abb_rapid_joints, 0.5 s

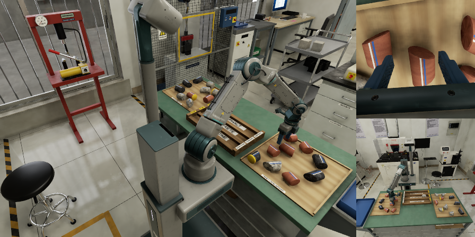R joints -13 43 -36 98 32 50 55, 580 -114 86, 0 1 -100, 100 -4 0, 68. Torso joints 556. Base. Camera -386 -467 886, 46 65 -60, 81 -59 -1
MoveAbsJ [-12.8,43.0,-35.7,98.2,31.9,49.7,55.3], vmax, fine, tool0;
g_MoveTo 68.1;
Set_torso [556.2];
Set_base [0.0,0.0,0.0];

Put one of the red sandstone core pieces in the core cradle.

MoveAbsJ [-8.0,44.9,-35.0,94.5,32.4,50.9,52.5], vmax, fine, tool0;
